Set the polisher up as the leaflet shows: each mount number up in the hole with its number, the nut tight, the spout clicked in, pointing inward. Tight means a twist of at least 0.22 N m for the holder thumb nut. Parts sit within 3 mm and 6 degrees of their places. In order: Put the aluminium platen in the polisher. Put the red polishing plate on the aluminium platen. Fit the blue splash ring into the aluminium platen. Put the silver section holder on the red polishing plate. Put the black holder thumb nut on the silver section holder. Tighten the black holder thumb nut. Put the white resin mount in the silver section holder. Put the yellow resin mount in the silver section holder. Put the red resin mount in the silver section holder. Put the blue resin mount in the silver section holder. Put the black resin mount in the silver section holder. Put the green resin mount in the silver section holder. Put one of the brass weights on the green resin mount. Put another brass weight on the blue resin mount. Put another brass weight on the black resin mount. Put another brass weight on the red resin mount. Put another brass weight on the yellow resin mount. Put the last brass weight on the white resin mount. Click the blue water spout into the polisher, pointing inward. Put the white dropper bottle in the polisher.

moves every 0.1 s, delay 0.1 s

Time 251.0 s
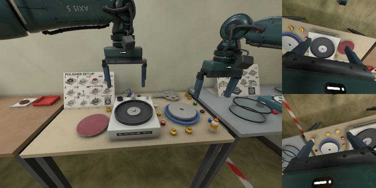C528 R568550336500600499400500494110e612507277 L489539336500600500400500494110e432497288 E496528

hold
L501500500
L503501499500499498500
L508502498499499496500
L513502497499498493500
L519502496498497490500e498500500
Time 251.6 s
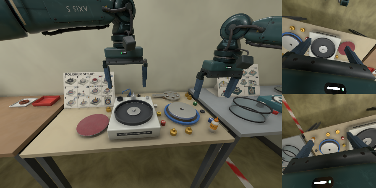C528 R568550336500600499400500494110e612507277 L490539336503600499400503493110e432497288 E496528

L524502494497495486500e497499499
L530501492495494484500e496502500
L534499491494492481500e495504502
L538496489492491479500e494504502
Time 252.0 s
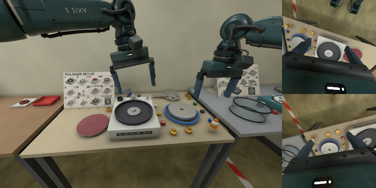C528 R568550336500600499400500494110e612507277 L500540334521598496403521486110e431498288 E496528

L541491487490488476500e493504502
L543486486487486474500e492505502
L543481488483484473500e492506502
L543475490480482473500e493506503
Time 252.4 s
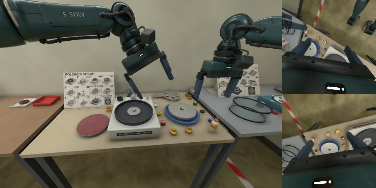C528 R568550336500600499400500494110e612507277 L517537329553584489419547465110e428500289 E496528

L541470492476479472500e492506503
L537466497472477472500e491507503
L530465504467475472500e491508503
L523466512463474473500e491509503
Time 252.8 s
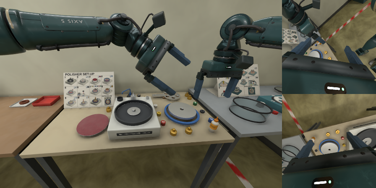C528 R568550336500600499400500494110e612507277 L534525326585552487456554428110e426502290 E496528

L516470520460473475500e491509503
L508475527457471477500e491509503
L500486533455471479500e491510503
L492499537453471481500e491510503
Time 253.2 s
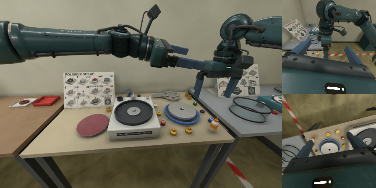C528 R568550336500600499400500494110e612507277 L542512333599515507505510401110e422505291 E496528

L486512539452470484500
L480526537450469486500
L474539532451469489500e491510502
L468549525452469492500e491510502
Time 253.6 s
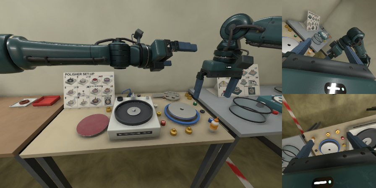C528 R568550336500600499400500494110e612507277 L536517349590508543539440430110e419509292 E496528

L463557518453469495500e491508501
L458560511455469497500e491507500
L453560503457469500500e491505498
L449556497460469503500e490504497
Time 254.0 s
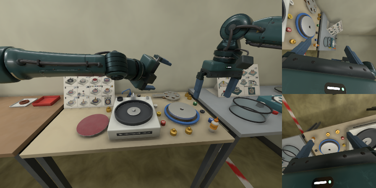C528 R568550336500600499400500494110e612507277 L521540357567539563547412505110e415513293 E496528

L447551490463470505500e490504497
L446545486466472506500
L447537483469474506500
L449529480471477506500
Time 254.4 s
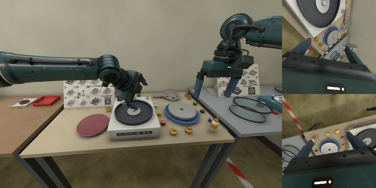C528 R568550336500600499400500494110e612507277 L499561353537575554533435568110e410515291 E496528

L453521478474480506500
L458515478476482506500
L464510479479485506500
L469506480481487505500
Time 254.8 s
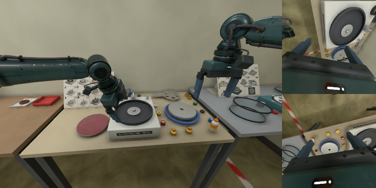C528 R568550336500600499400500494110e612507277 L479571344517594529512469594110e405516289 E496528

L474503482484490503500
L480502485487492502500
L485501488490494502500
L490500492493496502500
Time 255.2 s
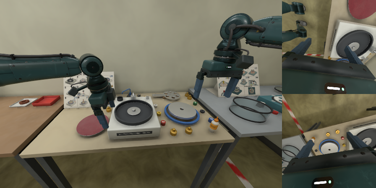C528 R568550336500600499400500494110e612507277 L468573336510599507497493600110e402518287 E496528

L495499495496498501500
L498500498
hold
hold
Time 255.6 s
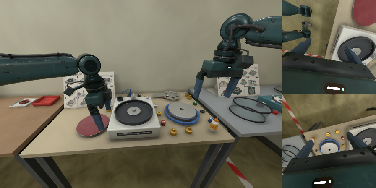C528 R568550336500600499400500494110e612507277 L465573333508600501493500600110e401518287 E496528

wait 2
R498501500500500501500
R494501499500500503500
R490502498499499506500
R486502497499499509500e502501499
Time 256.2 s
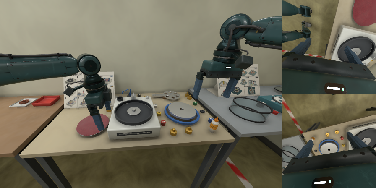C528 R567550336498600499400498494110e612507277 L465573333508600501493500600110e401518287 E496528

R481503497498500512500e502500498
R477501496498500514500e502502499
R473501495498500516500e503504499 L500500500
R470498494498501518500e504504498
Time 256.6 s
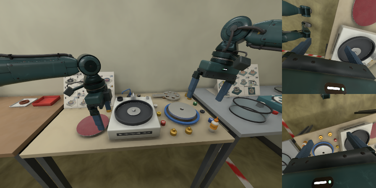C528 R559551334482598497402482493110e613508276 L465573333508600501493500600110e401518287 E496528

R467495494497502521500e505505498
R464491494496503524500e505506499
R463487495495504526500e506507498
R463482496494506527500e506507498
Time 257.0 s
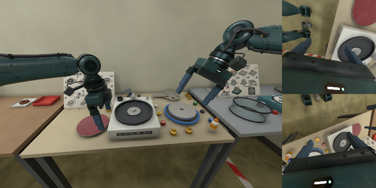C528 R545550332454589493411454497110e615510276 L465573333508600501493500600110e401518287 E496528

R464476498493508528500e506508498
R466471501492510530500e507508497
R470466505491513531500e507509496
R476462510489515531500e507509496
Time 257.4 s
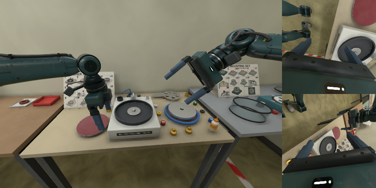C528 R530540331422563493437423512110e617513275 L465573333508600501493500600110e401518287 E496528

R483461515486517531500e507509496
R491461521484519531500e508510495
R499464527482521530500e508511495
R508469532480522529500e508511495
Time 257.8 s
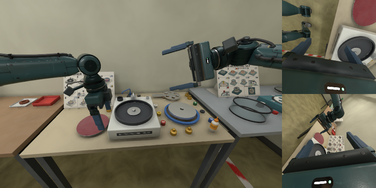C528 R522524337403523507482410540110e620516273 L465573333508600501493500600110e401518287 E496528

R516477536477523528500e508510494
R523487539474524526500e508511494
R529499540470525523500e507511494
R533511539468524521500e507511494
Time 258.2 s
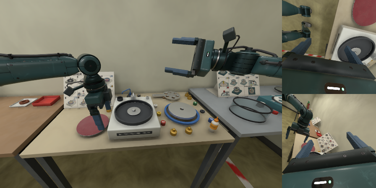C528 R528514352408492538533431564110e623521271 L465573333508600501493500600110e401518287 E496528

R534525535466523519500e507511494
R534538528463522517500e507510493
R532548518461519515500e507511492
R528557509459517514500e506512494
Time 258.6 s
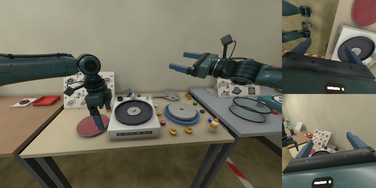C528 R541524367429497571570481569110e626525268 L465573333508600501493500600110e401518287 E496528

R524564500455516514500
R521562496453518514500
R517554492452520514500
R515546489454522514500e496499508
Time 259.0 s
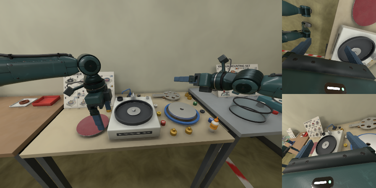C528 R552549368446533577583535544110e628528266 L465573333508600501493500600110e401518287 E496528

R514540484456523512500e496500509
R513537478458523510500e496499509
R510531473460523508500e495497509
R508526470463523506500e495498509
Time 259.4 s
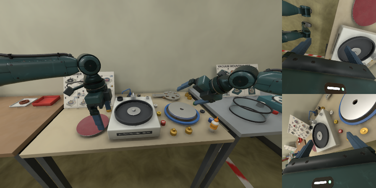C528 R558567361459570558579559483110e627528269 L465573333508600501493500600110e401518287 E496528

R508520471466523504500e495498509
R509511476471524501500e494497510
R510506482476524499500e493497511
R509502488480522498500e493496510
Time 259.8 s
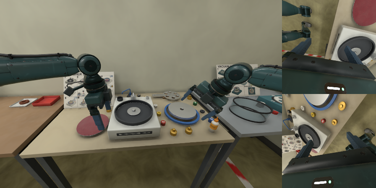C528 R562575349470590530560543432110e625527273 L465573333508600501493500600110e401518287 E496528

R508499491483521497500e493496510
R508498491486519496500e493497510
R507497492488518496500e494498508
R506498492490516496500e495499507
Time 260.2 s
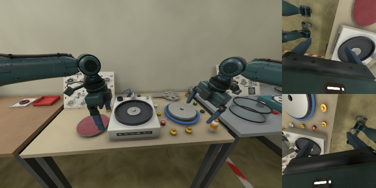C528 R566575344481597514536520409110e622526277 L465573333508600501493500600110e401518287 E496528

R505497494491514496500e495499507
R504497494493512496500e495497506
R503498495494510497500e496499505
R503498496495508498500e497500504
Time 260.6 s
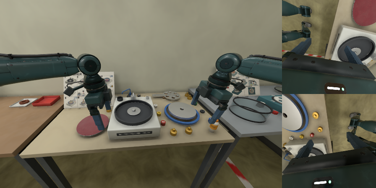C528 R568574342489599504516506401110e620525280 L465573333508600501493500600110e401518287 E496528

R502499497496506498500e498500503
R501499498
R500499499499501499500
hold
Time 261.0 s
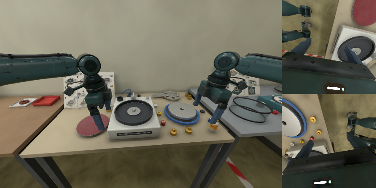C528 R569573340492600500507500400110e619525281 L465573333508600501493500600110e401518287 E496528

R500500500
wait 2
B502499500
B507495500
B514489501
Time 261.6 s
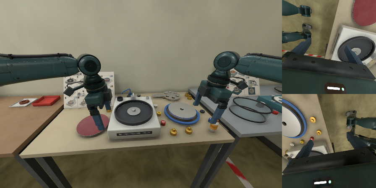C528 R569573340492600499507500400110e619525281 L465573333508600501493500600110e401518287 E496528

B522484501
B529479502
B535475502
B540471502
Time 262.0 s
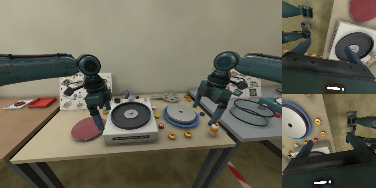C528 R569573340492600499507500400110e619525281 L465573333508600501493500600110e401518287 E496528

B545468502
B548465503
B550463503
B551463503
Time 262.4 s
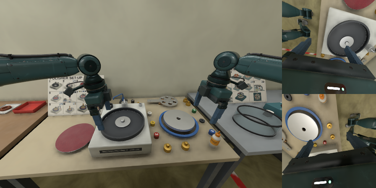C528 R569573340492600499507500400110e619525281 L465573333508600501493500600110e401518287 E496528

B551463503
B551463503
B549464503
B546467503
